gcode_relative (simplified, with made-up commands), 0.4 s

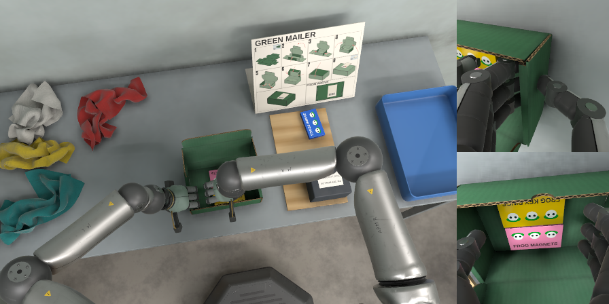R 493 51 83, 14 0 -99, 0 100 1, 108, tips 0 -64 145, 23 62 147, 0 62 147, -23 61 147. L 493 176 56, 13 -37 -92, 5 93 -37, 5, tips 0 12 144, 23 -9 147, 0 -10 146, -23 -9 146. Base. Camera 218 104 1302, 31 -6 -95, -17 -99 0

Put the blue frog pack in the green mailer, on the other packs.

T1 G91 G1 X-8.0 Y-65.2 Z30.7 A0.0 B0.0 C0.0 S112.0
T1 M100 (thumb) 0.0 -1.6 -0.1
T1 M100 (index) 0.0 1.5 0.0
T1 M100 (middle) 0.0 2.3 0.1
T1 M100 (ring) 0.0 2.6 0.1
T2 G91 G1 X-0.2 Y-0.4 Z0.2 A0.0 B0.0 C0.0 S0.0
